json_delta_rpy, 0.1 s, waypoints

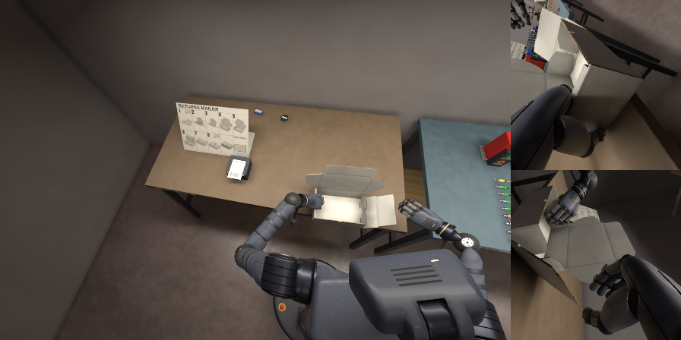R 462 -250 1001, 72 27 -65, 3 91 41, 27, tips 15 26 124, 21 67 125, 4 68 125, -13 68 122, -28 70 109. L 463 128 862, 45 0 -89, 1 100 0, 3, tips 17 -42 122, 21 -60 124, 3 -60 124, -12 -59 121, -27 -61 110. Base. Camera 44 220 2022, 42 19 -89, 23 -97 -10

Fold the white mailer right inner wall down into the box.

{"right": {"position": {"x": 0.0, "y": -24.8, "z": -27.5}, "rotation": {"roll": 7.0, "pitch": -0.3, "yaw": 0.0}, "thumb": {"thumb_x": 0.1, "thumb_y": -0.1, "thumb_z": 0.0}, "little": {"little_x": 0.0, "little_y": 0.2, "little_z": 0.0}}, "left": {"position": {"x": 0.0, "y": 0.2, "z": 0.1}, "rotation": {"roll": -0.2, "pitch": -0.1, "yaw": 0.1}, "grip": 0.00, "thumb": {"thumb_x": 2.2, "thumb_y": -26.0, "thumb_z": -14.0}, "index": {"index_x": -0.2, "index_y": 14.6, "index_z": -5.3}, "middle": {"middle_x": 0.7, "middle_y": 8.6, "middle_z": -3.9}, "ring": {"ring_x": 0.2, "ring_y": 3.7, "ring_z": -1.4}, "little": {"little_x": 0.1, "little_y": -0.2, "little_z": 0.0}}, "base": {"forward": -0.2, "left": 0.0, "turn_left": 0.0}}
